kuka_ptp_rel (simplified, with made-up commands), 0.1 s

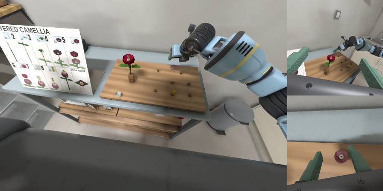R joints 108 26 -71 86 -130 73 45, 697 -108 106, 59 14 -79, 22 -97 0, 56. L joints 33 55 51 127 -60 69 -15, 396 367 367, 64 -77 -7, -76 -64 7, 110. Torso joints 322. Base. Camera 210 9 448, 53 7 -85, 13 -99 0

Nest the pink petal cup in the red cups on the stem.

R: PTP_REL {A1 -0.28, A2 0.16, A3 -0.04, A4 -0.23, A5 -0.10, A6 -0.44, A7 -0.24}
